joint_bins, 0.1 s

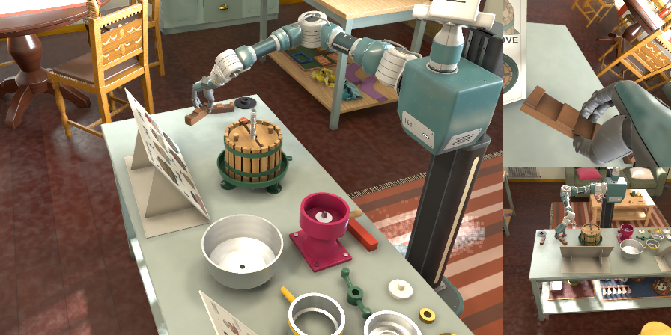R joints 107 74 -116 85 -123 68 -101, 577 -548 135, -1 -2 -100, 52 -85 2, 23, tips 15 28 124, 24 66 125, 6 66 125, -10 42 56, -22 42 51. Torso joints 590. Base. Camera 1007 875 980, -32 -74 -60, -92 39 1

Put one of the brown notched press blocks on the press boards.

132 128 130 139 126 142 137 20 128 128 128 128 128 128 128 128 128 128 128 128 128 128 128 128 128 128 128
